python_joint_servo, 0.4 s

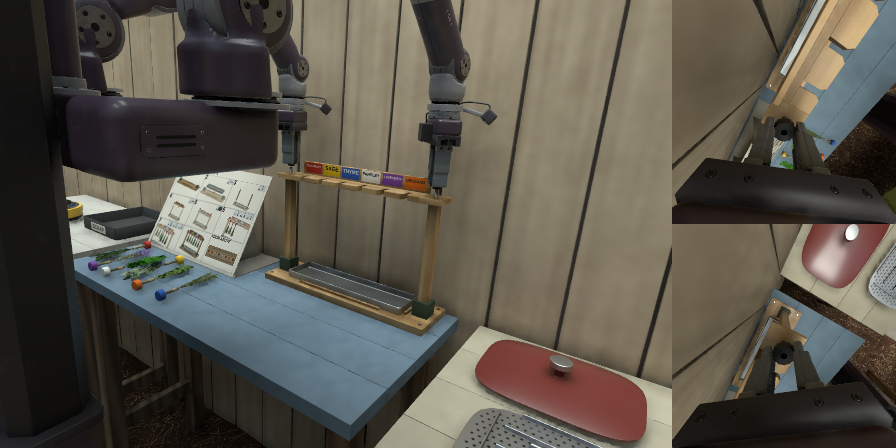R joints 9 56 -8 91 0 41 -137, 534 -266 1147, 0 0 -100, -78 -62 0, 28. L joints -5 54 -3 88 0 42 113, 537 145 1148, -1 0 -100, -95 -31 1, 28. Torso joints 962. Base. Camera -296 -601 1277, 79 56 -26, 59 -81 5
right.servo_j([0.159, 0.976, -0.135, 1.587, -0.007, 0.709, -2.393])
right.gripper.move(0.028)
left.servo_j([-0.091, 0.937, -0.056, 1.539, 0.003, 0.724, 1.978])
left.gripper.move(0.028)
torso.move(0.962)
base.move(0.000, 0.000, 0.000)

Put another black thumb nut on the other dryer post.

right.servo_j([0.162, 0.977, -0.133, 1.587, -0.007, 0.706, -2.396])
right.gripper.move(0.018)
left.servo_j([-0.092, 0.939, -0.055, 1.539, 0.003, 0.723, 1.979])
left.gripper.move(0.018)
